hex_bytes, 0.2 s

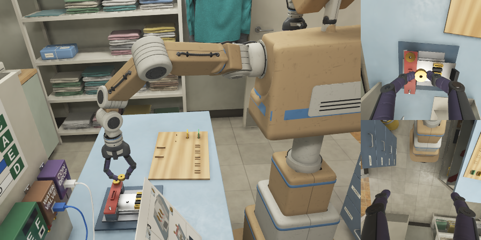R 457 387 1211, 0 100 0, -99 0 -10, 126, tips 0 -74 146, 0 74 147. L -243 661 761, 0 100 0, 99 0 12, 19, tips 0 18 145, 0 -17 146. Base. Camera 780, -3 50 86, 100 5 0

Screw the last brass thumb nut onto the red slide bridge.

80080080080080080000080080080080080080068074B7DF7EE80960AF83800800800800800800800800800
